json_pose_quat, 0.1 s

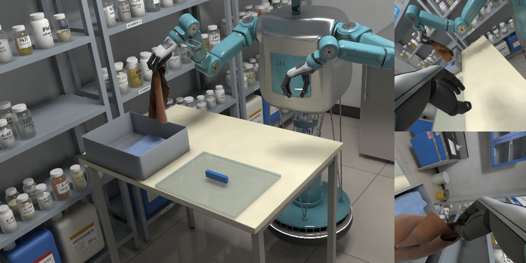R 636 -325 378, 10 -57 -82, 99 0 12, 0, tips 15 44 122, 19 55 125, 3 52 123. L 401 175 263, 3 -8 -100, -33 94 -9, 30, tips 15 -24 125, 21 -69 126, 4 -69 126. Base. Camera 1858 994 953, -66 -61 -44, -63 76 -12
{"right": {"position": [0.636, -0.325, 0.378], "rotation": [0.251, 0.688, 0.659, -0.171], "gripper": 0.000, "thumb": [0.015, 0.044, 0.122], "index": [0.019, 0.055, 0.125], "middle": [0.003, 0.052, 0.123]}, "left": {"position": [0.401, 0.175, 0.263], "rotation": [0.007, -0.169, 0.985, -0.043], "gripper": 0.030, "thumb": [0.015, -0.024, 0.125], "index": [0.021, -0.069, 0.126], "middle": [0.004, -0.069, 0.126]}, "base": [0.000, 0.000, 0.000]}

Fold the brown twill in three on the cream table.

{"right": {"position": [0.639, -0.327, 0.378], "rotation": [0.218, 0.679, 0.671, -0.204], "thumb": [0.019, 0.066, 0.111], "index": [0.020, 0.038, 0.117], "middle": [0.004, 0.047, 0.121]}, "left": {"thumb": [0.015, -0.025, 0.125]}}
